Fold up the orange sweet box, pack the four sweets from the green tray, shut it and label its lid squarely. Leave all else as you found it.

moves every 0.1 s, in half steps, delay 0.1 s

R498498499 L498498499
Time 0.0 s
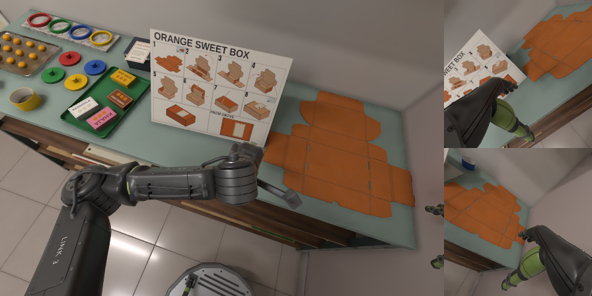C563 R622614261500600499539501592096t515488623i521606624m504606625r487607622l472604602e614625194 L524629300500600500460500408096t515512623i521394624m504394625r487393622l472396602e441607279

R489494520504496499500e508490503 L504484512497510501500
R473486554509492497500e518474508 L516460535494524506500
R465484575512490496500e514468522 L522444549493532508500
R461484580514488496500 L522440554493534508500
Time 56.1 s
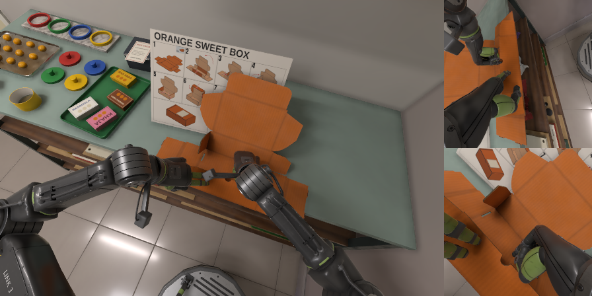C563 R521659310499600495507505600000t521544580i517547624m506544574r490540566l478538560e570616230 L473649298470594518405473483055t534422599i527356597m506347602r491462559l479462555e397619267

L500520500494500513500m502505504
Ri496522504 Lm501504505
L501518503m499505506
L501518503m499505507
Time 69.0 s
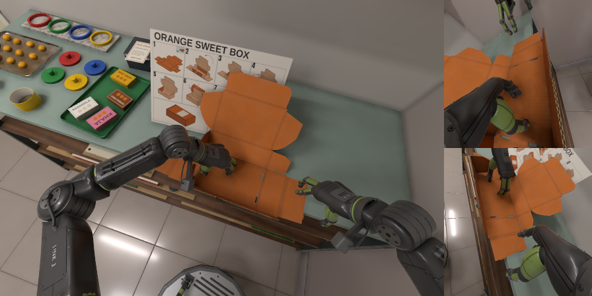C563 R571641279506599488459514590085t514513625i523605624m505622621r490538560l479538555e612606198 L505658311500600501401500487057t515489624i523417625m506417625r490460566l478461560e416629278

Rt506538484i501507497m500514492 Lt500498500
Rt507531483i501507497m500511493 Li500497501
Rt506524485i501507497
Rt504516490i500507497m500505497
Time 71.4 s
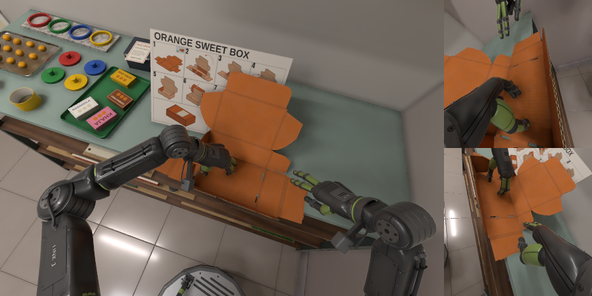C563 R571641279506599488459514590054t524575602i526637605m505653602r490538559l479538554e593640211 L505658311500600501401500486057t515489625i523417625m506417625r490460566l478461560e416629278

Ri500505494
R504502506i500505494 Lm500496501
R520520530500496500500i500505494e517484493
R537540554501490503500i501505494e528468492
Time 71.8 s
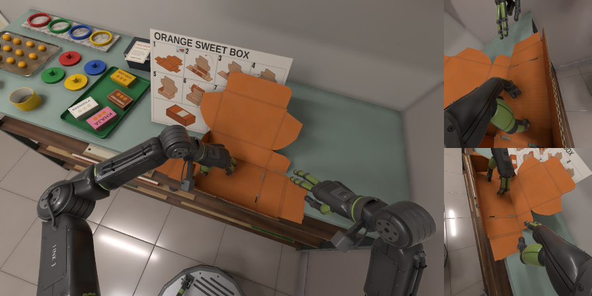C563 R571641280506599488458514590056t524575601i526639602m505653602r490538559l479538554e593639212 L505658311500600501401500487058t515489624i524416625m506417625r490460566l478461560e416629278

R547548566503490503500i501505494e515472499 Li501499500
R547550568505490504500i501505494e504474508 Lt501499500m500496502
R545548568506490502500i501504494e492472518
R544546565506492502500i500502497
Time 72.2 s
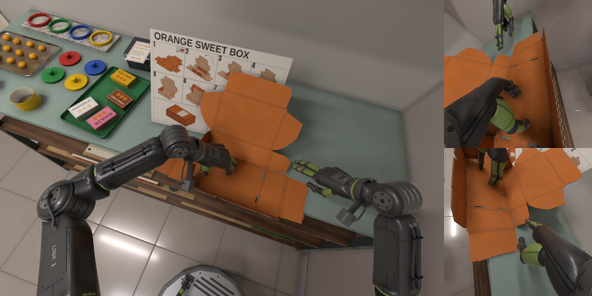C563 R581652294505599490451511587058t524575601i527644597m505653601r490538559l479538554e596633212 L505658311500600501401500486058t515490624i524416625m506417625r490460566l478461560e416628278

R528534549504492501500 Li500499501
R510522533504492501500i500502497 Lt500498500i500500501
R491512528503490499500
R476510528503486499500 Lm499495501
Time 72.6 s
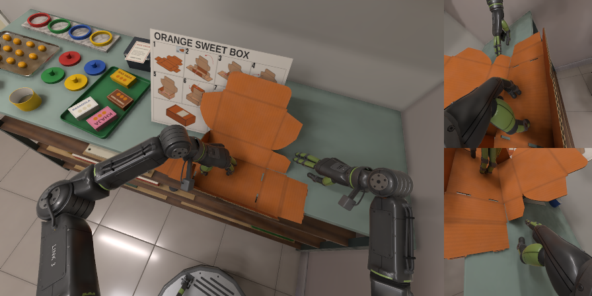C563 R585659304504600492446509583058t524575601i527643598m505653602r490538559l479538554e591627218 L505658311500600501401501486058t515490624i524417626m507418626r490460566l478461560e416628278

R470506526502484501500
R473504518500486500500
R480502508500490500500 Lt500498500i500500499m499495501
R490502499500492500500
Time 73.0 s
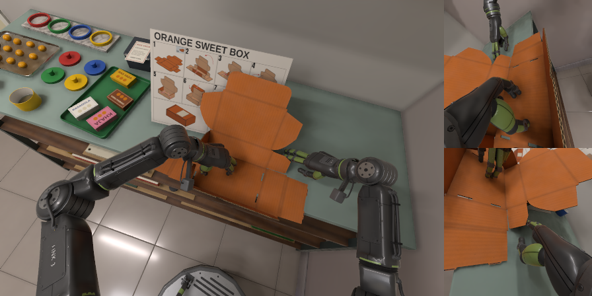C563 R579660309506600493437509577058t524575601i527643598m505653601r490538559l479538554e584622223 L505658311501600501401501486058t515490624i524416626m506417625r490460566l478461560e416628278

R492500487500488500500i501505494 Lt500498500
R492500474500484500500i503505494
R490502454500476500500i504504494
R487500443500468500500i505504494 Lt500497500i500501500
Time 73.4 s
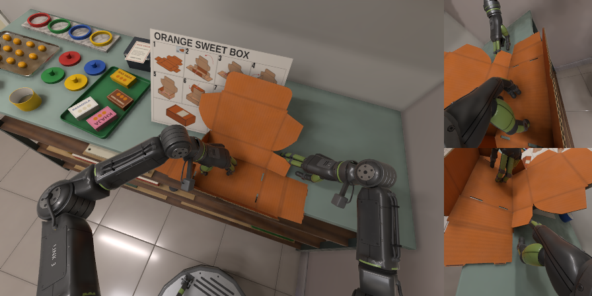C563 R577660305506600494430508571060t524575601i526647592m505653601r490538559l479538554e585624222 L505658311500600501401500487058t515490624i524416625m506417625r490460566l478461560e416628278

R491498459500464500500i505501497 Lm500495502
R495492484500464500500i503498502
R493490496500464500500i502494507 Li499501501
R491488495500466500500i500489512
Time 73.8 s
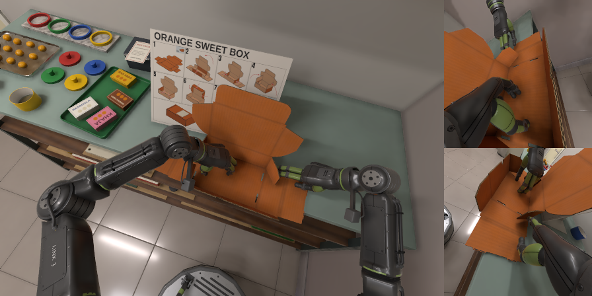C563 R575659298507600496414508550060t524575601i529647591m505653601r490538559l479538554e588628220 L505658311500600501401500486058t515490624i524417625m506417625r490460566l478461560e416628278

R476482484i498491511
R458478475498498499500i496495507 Lt500496500
R445484482498510499500i497500501m501501500 Li499502500
R440492497500514500500i499504496m502499502
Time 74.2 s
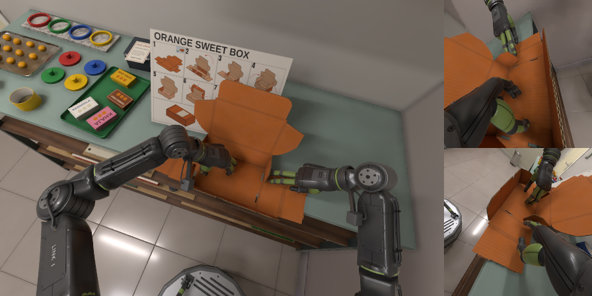C563 R568656295508600496409509541055t524575601i526638603m504652603r490538559l479538554e587628220 L505658311500600501401501487058t515490624i524417626m506417625r490460566l478461560e416628278

R447502514500512500500i501505494m503499503
R463512523500508500500m503501499 Lt501496501
R470514528500506500500i501502497m501504496e480490515
R476514528500506500500m499506493e485484514
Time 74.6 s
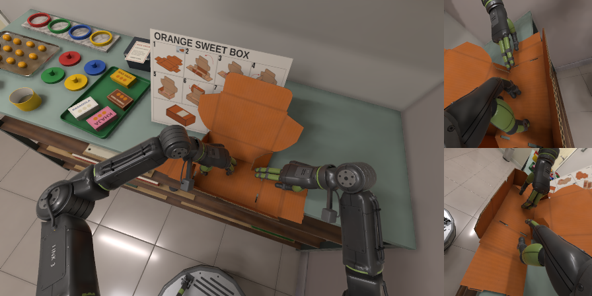C563 R558657298508600496413509548057t524575601i526643598m507651605r490538559l479538554e583631221 L505658311500600501401500486058t515489624i523417626m506417625r490460566l478461560e416628278

R485508518m496506492e491486509 Li500502500m501495501
R497502508m494505493e499492502
Rm493504493e504494501
R502500501m495504493 Lt500497500i500503500
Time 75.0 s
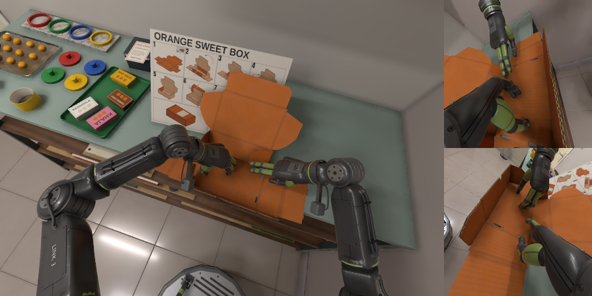C563 R555658301508600495414509550060t524575601i527643597m503658597r490538559l479538554e581628223 L505658311500600501401500486057t515489625i524416626m507417625r490460566l478461560e416628278

R502500501m498504493
Rm503505493
Rm507505493 Lt500497499
Rm510502496
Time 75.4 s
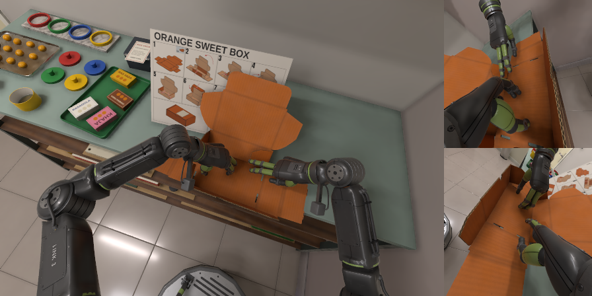C563 R555658301508600495414509550062t524575601i527643597m502661591r490538559l479538554e581628223 L505658311500600501401500486058t515489625i524417626m507417625r490460566l478461560e416629278

Rm509496505
Rm504494509 Li499503500m500495502
Rm496494509
R503500499m488497504
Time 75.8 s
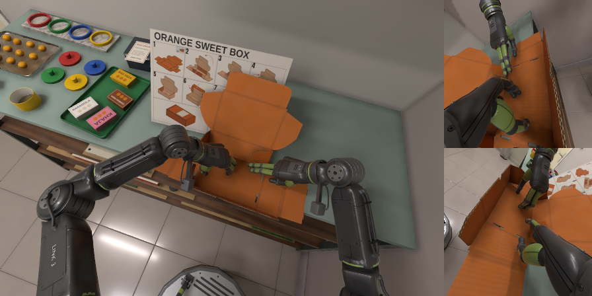C563 R555658301508600496414509550060t524575601i527643597m512657598r490538559l479538554e581628223 L505658311500600501401501486057t515489624i524417625m507417625r490460566l478461560e416629278

R516490482500498500500m486500500
R537478464500494500500m486503494 Lm500495501
R559478461500490500500m490504493 Lt499498501
R573484472499488502500m499505493
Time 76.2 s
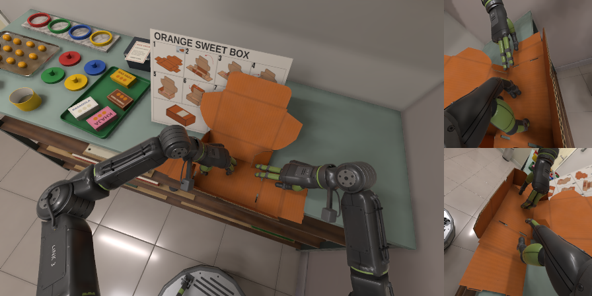C563 R560655296508600496412509547059t524575601i527643597m496656599r490538559l479538554e585629221 L505658311500600501401501486057t515489624i523417625m506417625r490460566l478461560e416629278

R565492477499490502500m507503497
R546498477m510500501
R534506463499506497500m507497504e545512460
R526514441498514499500m503496504e560528440
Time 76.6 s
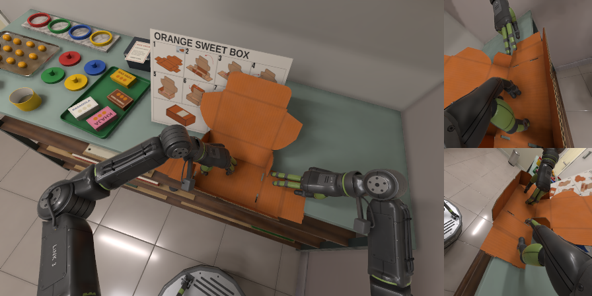C563 R573654291507600496410508543060t524575601i527643597m502658597r490538559l479538554e592628217 L505658311500600501401500486057t515489625i523417625m506417625r490460566l478461560e416629278

R524518422500518500500m501497504
R522520410500522500500
R507516410499520502500 Lt500499500m500495502
R486510409497514501500
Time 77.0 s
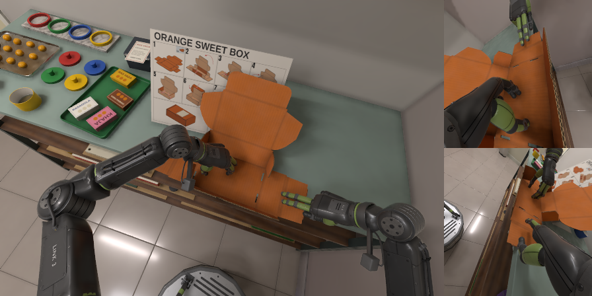C563 R578658273508600496417509556058t524575601i527643597m504654601r490538559l479538554e605637200 L505658311500600501401500486057t515489625i523417625m506417625r490460566l478461560e416629278

R471502410498510499500
R465500410498508499500
R468500424499506502500 Li500502500
R472500438499506502500
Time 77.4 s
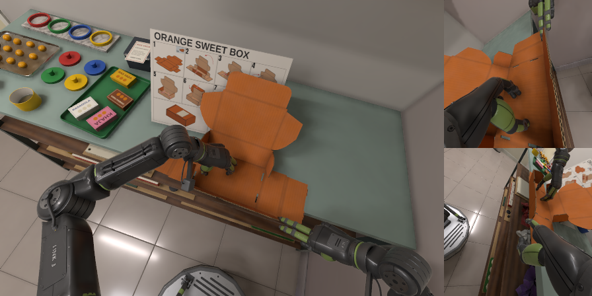C563 R572659253507600495422509562058t524575601i527643597m504654602r490538559l479538554e611644184 L505658311500600501401500486057t515489625i523418625m506417625r490460566l478461560e416629278

R477498463
R480500485 Li501501500
R473500506497498501500
R460502518498496499500
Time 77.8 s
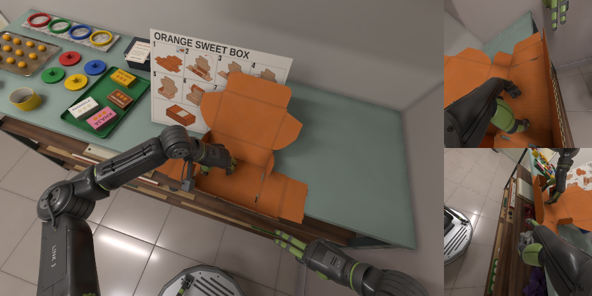C563 R567659246507600495423509564058t524575601i527643597m504654602r490538559l479538554e613646178 L505658311500600501401500486057t515489625i524418625m506417625r490460566l478461560e416629278

R463502522500496500500
R476500522 Lm500494501
R493500527500498500500
R503502535
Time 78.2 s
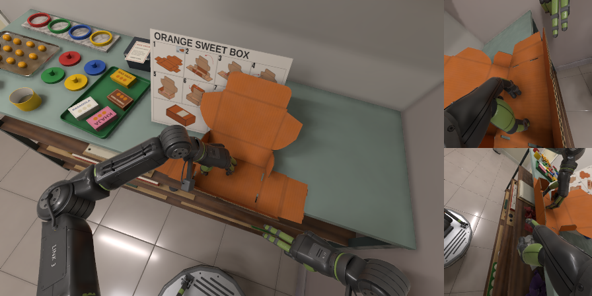C563 R560659251507600494422509562058t524575601i527643597m504654602r490538559l479538554e610647185 L505658311500600501401500486056t515489625i524418625m506417625r490460566l478461560e416629278

R512502546503498499500
R518502561505496497500 Lt500500499
R516504566508494494500 Li500500499
R509504568511490493500m499500498
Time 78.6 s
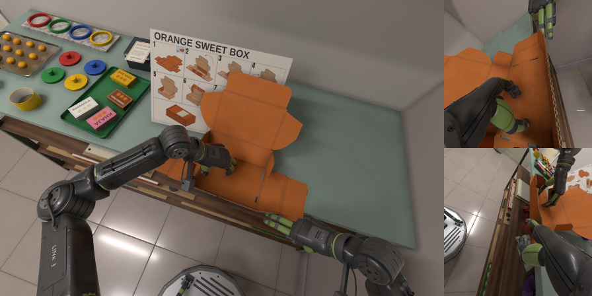C563 R563660262509600497420509560058t524575601i527643597m506653603r490538559l479538554e607645191 L505658311500600501401500486057t515489624i524418625m506417625r490460566l478461560e416629278

R500504570513484492500m496503495
R492502569513480492500m494504493 Lt500500501i500500501m500495502
R477502564513478492500m493505494
R465500556513478492500m495503497
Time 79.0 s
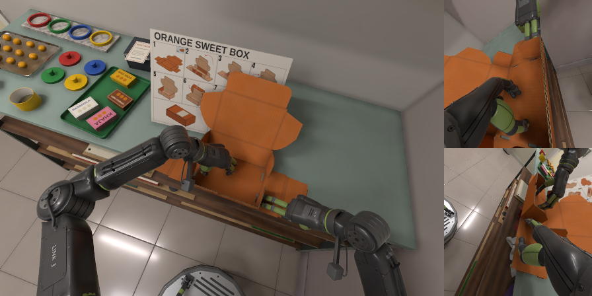C563 R562661277514599507413509549059t524575601i527643597m502654599r490538559l479538554e602642200 L505658311500600501401500486057t515489624i524418625m506417625r490460566l478461560e416629278

R456500536510482495500m499497504
R454500516507488498500m503497506
R456500506504492499500i501502498m505497504
R458500501500494500500
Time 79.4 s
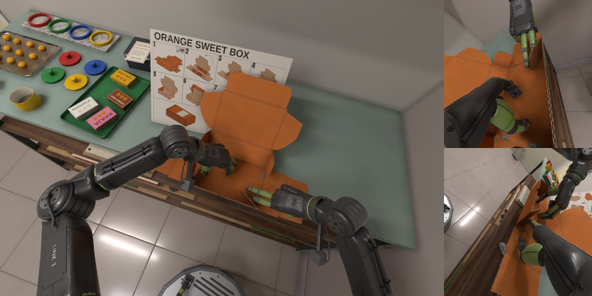C563 R553661284516598516408509539058t524575601i526642598m501654602r490537559l479538554e596641208 L505658311500600501401500486057t515489624i524418625m506417625r490460566l478461560e416629278

R471500499i502502498m502500500 Lm500495502
R488498498 Li499499501
Ri502500500 Lt500501501
Ri502499501 Li499499500
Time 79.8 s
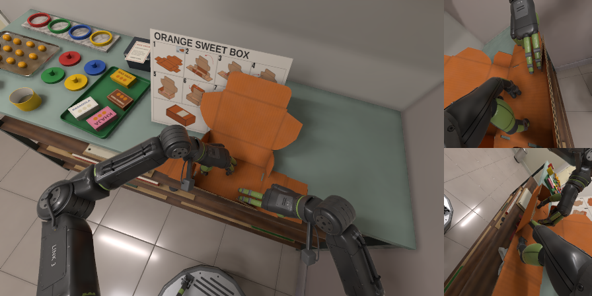C563 R547661284516598515408509537059t524575601i527644596m504653602r490538559l479538554e594641210 L505658311500600501401500486056t515489624i524418626m506417625r490460566l478461560e416629278

R503500499i501498502
hold
Ri500498502 Li500499500
Ri499499501
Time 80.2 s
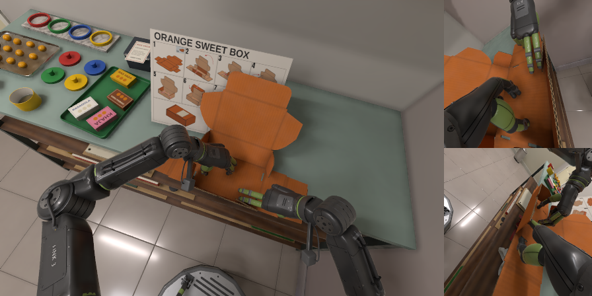C563 R547661284515598515408509538058t524575601i527643597m504653602r490538559l479538554e594641210 L505658311500600501401500486057t515489625i523417626m506417626r490460566l478461560e416629278

R504500499i499500500 Lt500502500
R527498501496502501500i499501499
R554494501490506505500i500502498 Lt500502499
R571490488482512509500i501502498 Li501499500
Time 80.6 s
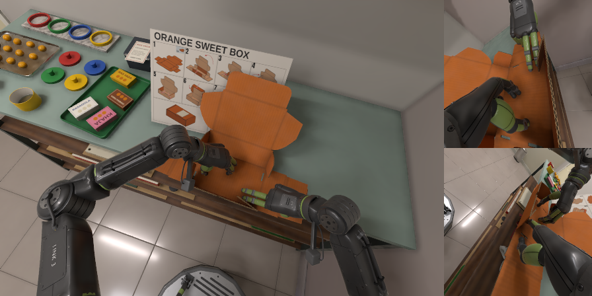C563 R551661284515598513408509539058t524575601i526643597m504653602r490537559l479538554e595641209 L505658311500600501401500486057t515489625i523417626m506417626r490460566l478461560e416629278

R578492469477516511500
R561494457482518511500i501500500
R539498454491518509500i500499501 Lm500494501
R519502449497524508500
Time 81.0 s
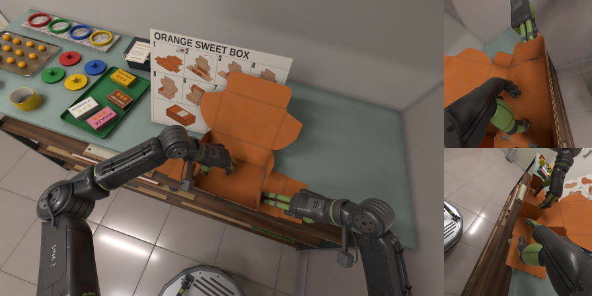C563 R565660276508600498413508549058t524575601i527644596m504653602r490537559l479538554e601639204 L505658311501600501401501486057t515489624i523417625m506417625r490460566l478461560e416629278

R507506441504530508500
R503508435508534509500 Lt500502501i501499500
R501508435508536509500
R499508434508534509500
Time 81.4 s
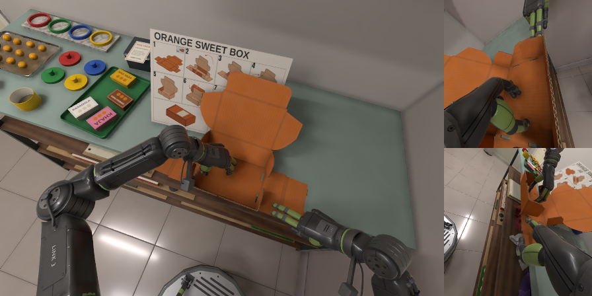C563 R567661263501600501426500568058t524575601i527644597m504653602r490537559l479538554e607646189 L505658311500600501401500486057t515489624i524417625m507417625r490460566l478461560e416629278

R499508434508534509500
R501510435506534508500 Lt499502500
R499508439506534508500
R499504460504522506500
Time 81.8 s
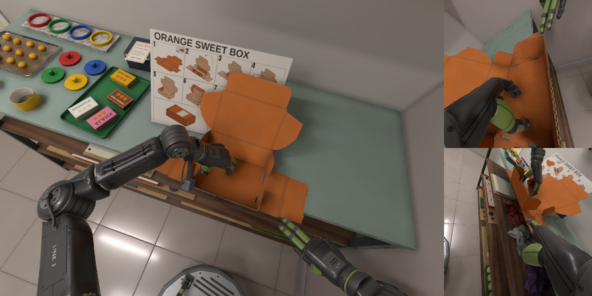C563 R566663250496600507445492583058t524575601i527644597m504653602r490537559l479538554e611652170 L505658311500600501401500486057t515488624i524416625m507416625r490460566l478461560e416629278

R500500500500500500500 L502500501500500500500
Lt499504500
Lt500502500i500501500m500497501
Lt500499500
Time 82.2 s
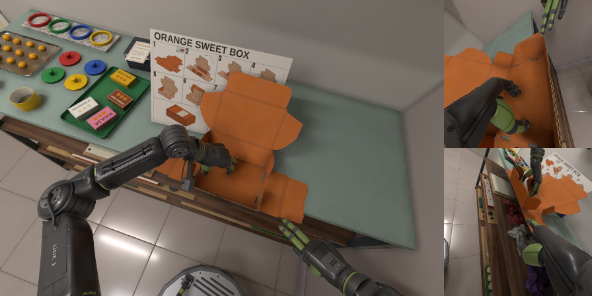C563 R566663250497600507446492584058t524575601i527644597m504653602r490537559l479538554e612653169 L505658311500600501401501486061t514491624i524416625m507414626r490460566l478461560e416629278

R501498498 Li499501500m499499501
L500502500t501495500i499502500m500502500
L500508500t501489499i499506500m500506499r500499498l501499498
L498512499t501484498i499508499m500509498r500500497
L499512497t501486499i500504500m500507499l501499497
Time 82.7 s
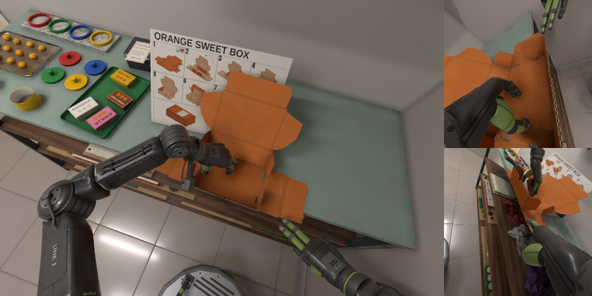C563 R566663250497600507446492584058t524575601i527644597m504653602r490537559l479538554e612652169 L505658311500600501401500486055t515489624i523420625m507417625r490459564l479461559e416629278

Lt500492500i500501500m500502500r500500497
Lt500498500i500499500m500498500r500500497l501500498
Lt500501500i500498500m500497500l500500498
Lt500503500i501497500r500499498l500500498 B500503500
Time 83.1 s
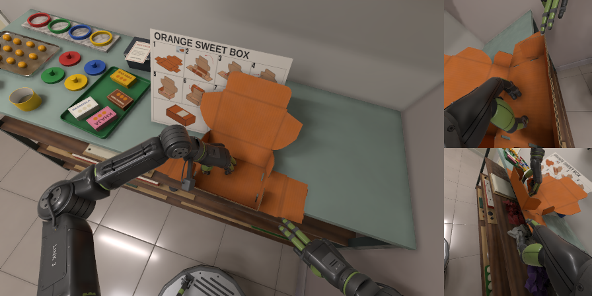C563 R566663250497600507446492584058t524575601i527644597m504653602r490537559l479538554e612652169 L505658311500600501401500486046t515482624i523422625m507421624r490460561l479460556e416629278

Lt500504501m500498501r500499499 B498513502
Li501496501r500499501l500500501 B494527504
Lt499505501r500500502 B491540505
Lr500500503l500500502 B490547506
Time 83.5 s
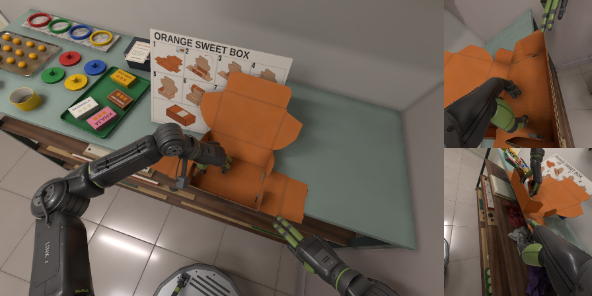C563 R560663253496600507445492583058t524575601i527644597m504653602r490537559l479538554e606652172 L499658313500600501401500486049t516482624i524417625m507418625r490459561l478460555e411629280

Lt499506500 B491547506
Lm500499500r500500502l501501502 B492539505
B495525503
hold
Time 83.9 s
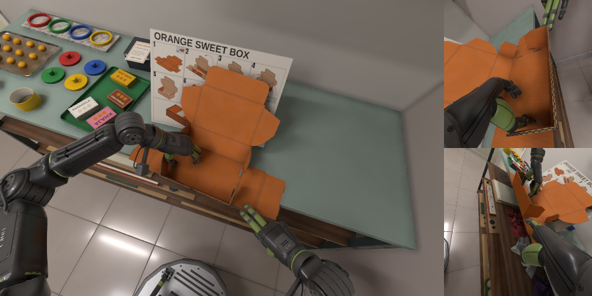C563 R537662261497600507444493582058t524575601i527644597m504653602r490537559l479538554e587652180 L476658321501600501401501484048t517480623i524417626m507418625r490459563l479461557e390629285

Lt498508501i499501500r500500501
hold
hold
hold
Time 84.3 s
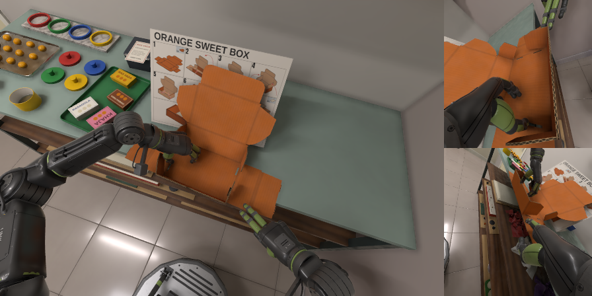C563 R539663260496600507444492582058t524575601i527644597m504653602r490537559l479538554e585652180 L477658321500600501401501483053t514488624i523422625m507418625r490459564l479461558e387629285

hold
hold
hold
hold
L500458500500500500500i501496500l500500501
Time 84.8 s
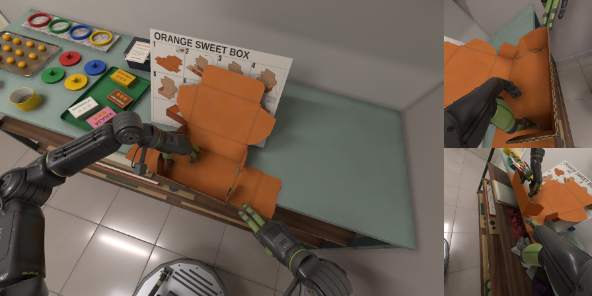C563 R538663261496600507444492582058t524575601i527644597m504653602r490537559l479538554e585652181 L476658321500600501401501484052t515486624i523421625m507417625r490459564l479461558e387629285

L500416500t500509501i501490501m500494501r500500501
L500398500497496497500t500518501i500484501m500483501
L497408497491492497500t500522499i500482500m500478500r500500501l500500501
L494430498483484494500t501516498i500485498
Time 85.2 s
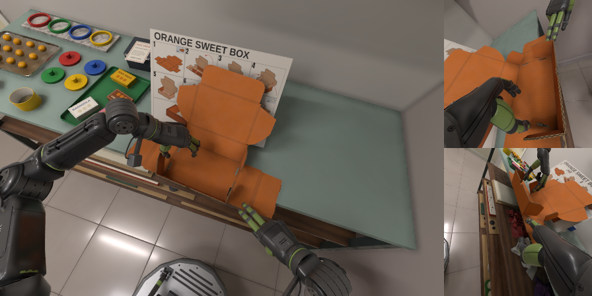C563 R538663261496600507444492582058t524575601i527644597m504653602r490537559l479538554e585652181 L476645321501600500402501482071t514496626i524410627m507410626r490459565l479461559e390625288

L495456503477478492500
L494472504474476489500t500503499i500496499
L492480504474478489500
L493486502475478492500
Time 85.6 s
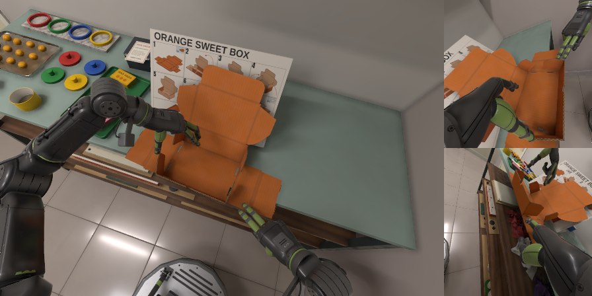C563 R538663261496600507444492582058t524575601i527644597m504653602r490537559l479538554e585652181 L475633321508598485405503468096t515511623i524395625m507394626r490459566l478461560e391621289

L493486502475476492500
L493488502474476489500
L491490503475480487500
L490496505475484485500
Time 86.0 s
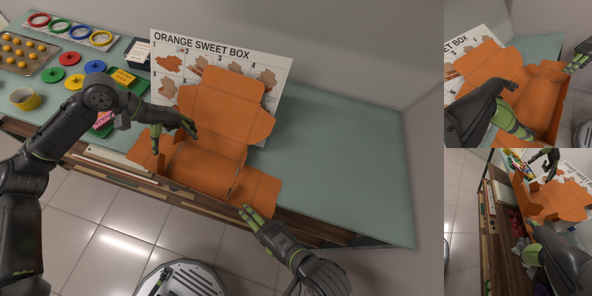C563 R538663261496600507444492582058t524575601i527644597m504653602r490537559l479538554e585652181 L474631321519593468413501451096t515512623i524394624m507394626r490459566l478461560e389622288

L488502504475488481500
L486504504474488477500
L486504504474490477500e473512480
L486504504474490477500
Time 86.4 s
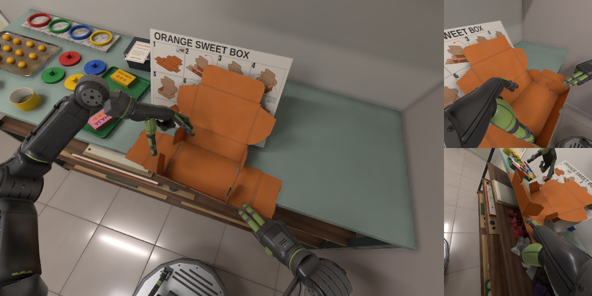C563 R538663261496600507444492582058t524575601i527644597m504653602r490537559l479538554e585652181 L472630322536581453419502441096t515512623i524394624m507394626r490459566l478461560e385625285

L488504504474490477500
L488506504474488477500
L489506503475490479500
L489508503476490477500
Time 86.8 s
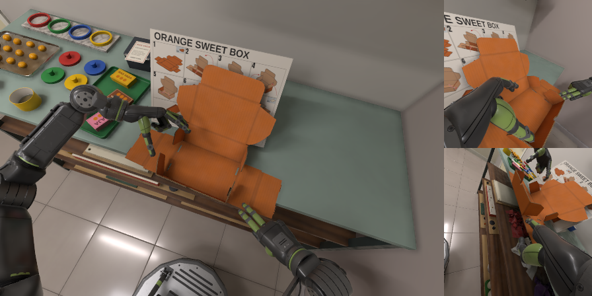C563 R538663261496600507444492582058t524575601i527644597m504653602r490537559l479538554e585652181 L470631323553562443425504434096t515512623i524394624m507394626r490459566l478461560e380628281

L490512505479488474500
L491518508482486473500
L493520508484486472500
L496522507484486472500
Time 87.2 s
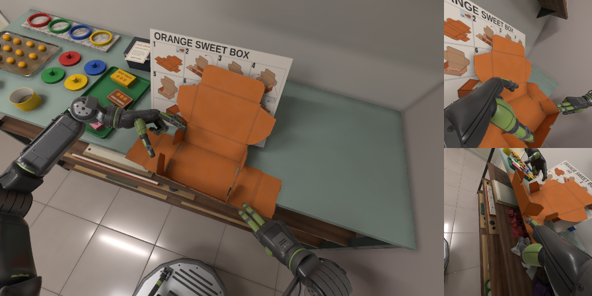C563 R538663261496600507444492582058t524575601i527644597m504653602r490537559l479538554e585652181 L468633325569541440432506427096t515512623i524394624m507394626r490459566l478461560e376633276

L496520505486488472500
L497512503491492482500
hold
hold
